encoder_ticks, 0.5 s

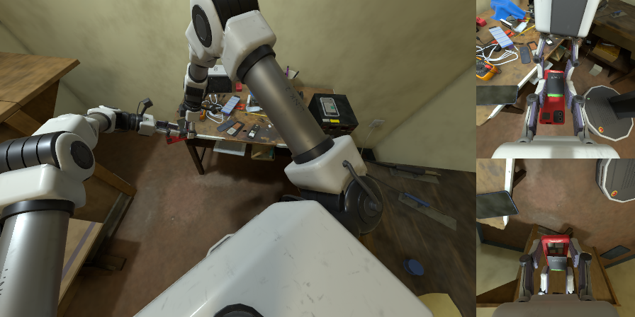R joints 125 -2 88 36 -36 -102, 635 -162 200, 9 32 -94, -96 26 -1, 49. L joints 102 -18 44 63 -74 67, 649 -111 230, -25 -78 -57, -96 25 8, 33. Torso joints 690. Camera 113 -43 739, 43 -32 -84, -60 -80 0
3465,2022,3044,2454,1642,888,49,3211,1848,2544,2761,1203,2808,33,690

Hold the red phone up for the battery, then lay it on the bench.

3473,2013,3037,2456,1624,898,39,3211,1848,2545,2762,1204,2807,0,690
